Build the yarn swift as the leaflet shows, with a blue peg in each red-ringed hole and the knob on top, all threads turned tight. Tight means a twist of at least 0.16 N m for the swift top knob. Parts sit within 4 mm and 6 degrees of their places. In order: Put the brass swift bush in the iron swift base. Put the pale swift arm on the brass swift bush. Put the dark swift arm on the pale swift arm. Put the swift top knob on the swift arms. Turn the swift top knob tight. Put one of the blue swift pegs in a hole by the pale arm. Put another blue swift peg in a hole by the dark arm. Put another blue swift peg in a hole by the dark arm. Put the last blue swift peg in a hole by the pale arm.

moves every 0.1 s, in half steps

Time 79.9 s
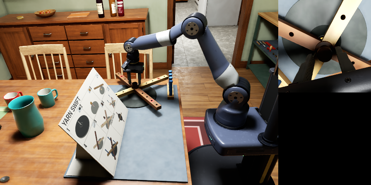C532 R484655518500600501403500522046e551570486

R498456504500498500500
R499464503502496499500
R503472505503494498500
R510478506503492498500
R527480512506486499500
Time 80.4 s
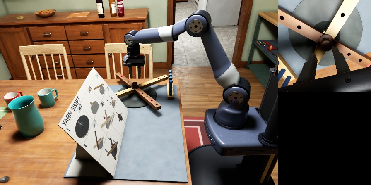C532 R486646518500600503401500517035e554567485

R548478519511478499500
R570480527513472499500
R581488530513470499500
R590492534516470500500
R590496534516470500500
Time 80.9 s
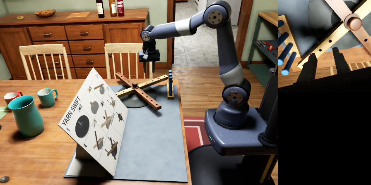C532 R508641525497599517401499490035e571557479

R591500536516470500500
R589502535515470503500
R586504534515468503500
R580506533515470503500
R566508527514472504500
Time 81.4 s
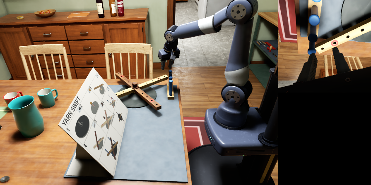C532 R532642534487595529408500461035e592551471

R551506522512474505500
R531506515509482504500
R514504508506488503500
R503504505503494501500
hold
